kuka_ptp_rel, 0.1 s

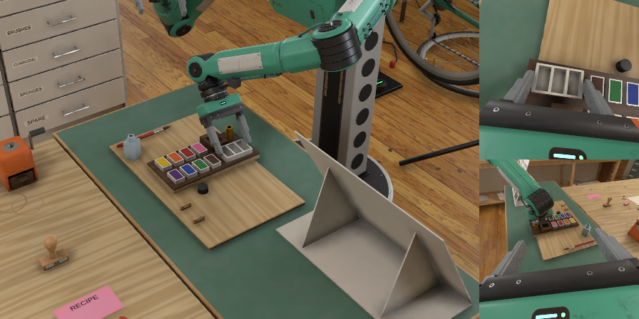R joints 29 28 -7 129 -103 75 -26, 528 -126 1075, 42 86 -31, 91 -37 19, 110. L joints 93 29 -114 99 -109 103 157, 591 248 857, 9 64 -77, 100 -8 4, 79. Torso joints 587. Camera 1593 1439 1975, -52 -61 -60, -76 65 0

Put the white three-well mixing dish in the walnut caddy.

L: PTP_REL {A1 -0.14, A2 -0.50, A3 -0.27, A4 -0.50, A5 0.21, A6 0.55, A7 -0.29}
L: GRIP(70.1)
